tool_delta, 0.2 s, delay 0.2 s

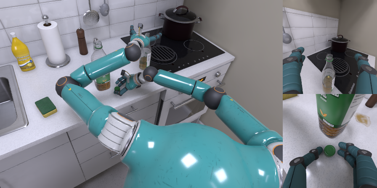R -79 715 728, -68 68 26, 20 -17 96, 39, tips 0 -27 146, 12 30 147, -12 28 147. L 53 466 888, 25 10 96, 97 1 -25, 126, tips 0 75 145, 12 -74 147, -12 -74 147. Camera 736, 5 72 69, 100 -7 0

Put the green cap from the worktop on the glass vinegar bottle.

R500500500500500500491t500506500i500500500m500494500 L500500500t500500500i500500500m500500500
